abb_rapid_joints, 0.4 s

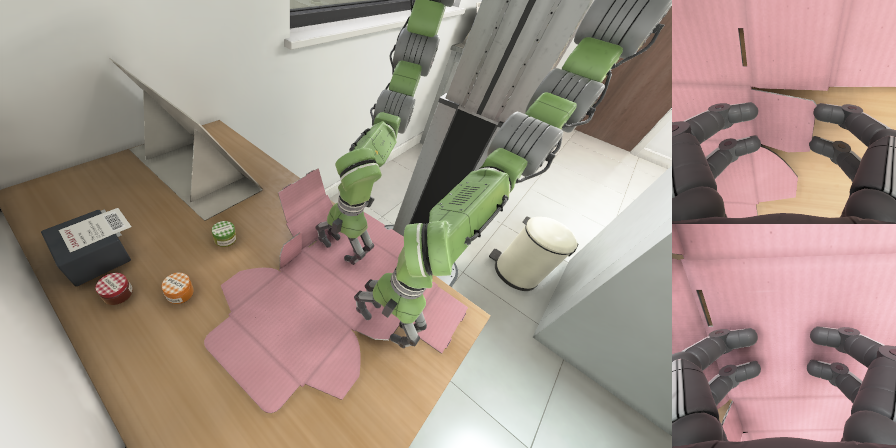R joints -18 14 22 62 139 120 67, 534 -51 0, 1 0 -100, 1 100 0, 46, tips 18 -31 130, 18 31 130, -18 30 130, -18 -32 130. L joints -5 35 28 21 152 100 63, 641 142 24, 1 -5 -100, 1 100 -5, 49, tips 19 34 131, 18 -31 131, -18 -31 131, -18 34 131. Torso joints 738. Base. Camera 981 201 619, -59 -37 -72, -63 77 11
T_ROB_R: MoveAbsJ [-17.7,13.7,22.2,62.0,139.3,119.9,67.3], vmax, fine, tool0;
T_ROB_R: g_MoveTo 45.8;
T_ROB_R: Set_thumb [18.3,-30.7,130.4];
T_ROB_R: Set_index [18.4,31.2,130.1];
T_ROB_R: Set_middle [-18.4,30.4,130.4];
T_ROB_R: Set_ring [-18.4,-31.8,130.3];
T_ROB_L: MoveAbsJ [-4.6,35.0,28.2,20.8,151.7,100.4,63.0], vmax, fine, tool0;
T_ROB_L: g_MoveTo 48.6;
T_ROB_L: Set_thumb [18.8,33.5,131.2];
T_ROB_L: Set_index [18.4,-31.0,130.6];
T_ROB_L: Set_middle [-18.4,-30.9,130.6];
T_ROB_L: Set_ring [-18.4,34.0,131.4];
Set_torso [737.6];
Set_base [0.0,0.0,0.0];

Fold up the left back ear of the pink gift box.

T_ROB_R: MoveAbsJ [-17.8,14.2,20.3,61.0,140.6,117.2,68.9], vmax, fine, tool0;
T_ROB_R: g_MoveTo 57.7;
T_ROB_R: Set_thumb [18.2,-31.1,131.7];
T_ROB_R: Set_index [18.4,41.5,135.8];
T_ROB_R: Set_middle [-18.4,30.5,131.6];
T_ROB_R: Set_ring [-18.4,-33.0,132.9];
T_ROB_L: MoveAbsJ [-9.3,37.7,28.3,18.9,144.0,103.5,66.9], vmax, fine, tool0;
T_ROB_L: g_MoveTo 42.3;
T_ROB_L: Set_thumb [18.2,26.8,130.2];
T_ROB_L: Set_index [18.4,-31.3,130.5];
T_ROB_L: Set_middle [-18.4,-31.1,130.7];
T_ROB_L: Set_ring [-18.4,25.6,129.3];
Set_torso [736.3];
Set_base [0.0,-0.2,0.0];
